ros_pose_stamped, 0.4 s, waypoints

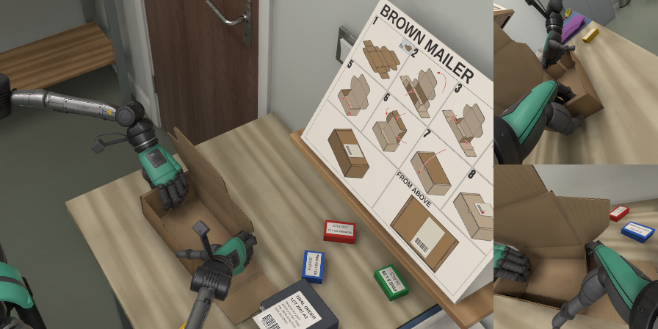R 536 -100 850, -10 77 -63, 99 0 -16, 96, tips 22 -33 110, 19 126 110, 4 126 112, -12 121 113, -28 117 92. L 506 81 828, 1 -13 -99, -12 98 -13, 19, tips 15 -30 123, 20 -64 124, 5 -65 123, -13 -66 121, -27 -71 110. Base. Camera 153 -888 2083, 34 57 -74, 85 -52 -1
right_pose: {position: {x: 0.5359, y: -0.1002, z: 0.8499}, orientation: {x: -0.663, y: -0.612, z: -0.249, w: 0.352}}
right_gripper: {position: 0.0960}
right_thumb: {thumb_x: 0.0219, thumb_y: -0.0334, thumb_z: 0.1102}
right_index: {index_x: 0.0195, index_y: 0.1259, index_z: 0.1102}
right_middle: {middle_x: 0.0043, middle_y: 0.1259, middle_z: 0.1121}
right_ring: {ring_x: -0.0124, ring_y: 0.1211, ring_z: 0.1132}
right_little: {little_x: -0.0284, little_y: 0.1171, little_z: 0.0923}
left_pose: {position: {x: 0.5061, y: 0.0808, z: 0.8280}, orientation: {x: -0.060, y: 0.996, z: -0.064, w: 0.003}}
left_gripper: {position: 0.0194}
left_thumb: {thumb_x: 0.0154, thumb_y: -0.0302, thumb_z: 0.1226}
left_index: {index_x: 0.0203, index_y: -0.0640, index_z: 0.1235}
left_middle: {middle_x: 0.0045, middle_y: -0.0653, middle_z: 0.1234}
left_ring: {ring_x: -0.0126, ring_y: -0.0657, ring_z: 0.1209}
left_little: {little_x: -0.0272, little_y: -0.0705, little_z: 0.1096}
base: {forward: 0.0000, left: 0.0000, turn_left: 0.000}

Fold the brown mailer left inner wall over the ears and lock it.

right_pose: {position: {x: 0.5363, y: -0.0989, z: 0.8423}, orientation: {x: -0.660, y: -0.617, z: -0.252, w: 0.346}}
right_thumb: {thumb_x: 0.0148, thumb_y: -0.0308, thumb_z: 0.1119}
right_index: {index_x: 0.0207, index_y: 0.1239, index_z: 0.1118}
right_middle: {middle_x: 0.0045, middle_y: 0.1254, middle_z: 0.1124}
right_ring: {ring_x: -0.0122, ring_y: 0.1208, ring_z: 0.1134}
left_pose: {position: {x: 0.5063, y: 0.0833, z: 0.8284}, orientation: {x: -0.059, y: 0.996, z: -0.068, w: 0.003}}
left_gripper: {position: 0.0000}
left_thumb: {thumb_x: 0.0203, thumb_y: -0.0675, thumb_z: 0.1044}
left_index: {index_x: 0.0205, index_y: -0.0482, index_z: 0.1178}
left_middle: {middle_x: 0.0043, middle_y: -0.0573, middle_z: 0.1206}
left_ring: {ring_x: -0.0120, ring_y: -0.0613, ring_z: 0.1196}
left_little: {little_x: -0.0272, little_y: -0.0665, little_z: 0.1096}
base: {forward: 0.0000, left: -0.0001, turn_left: 0.000}
